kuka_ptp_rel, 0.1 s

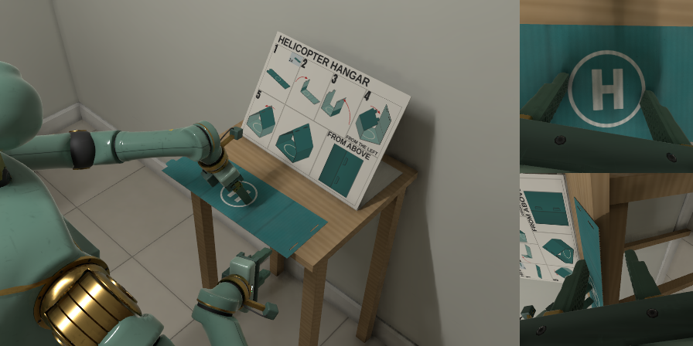R joints 32 55 -62 127 -8 -61 -3, 505 -184 11, 90 23 -37, -32 -21 -92, 44. L joints 69 10 -61 81 69 -103 -104, 622 24 20, 40 -11 -91, -22 -98 2, 85. Torso joints 240. Base. Camera -66 -723 1008, 53 51 -68, 69 -72 -1

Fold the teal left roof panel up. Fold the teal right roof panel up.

L: PTP_REL {A1 -1.18, A2 1.36, A3 0.17, A4 3.80, A5 -2.75, A6 0.22, A7 4.47}
L: GRIP(78.9)
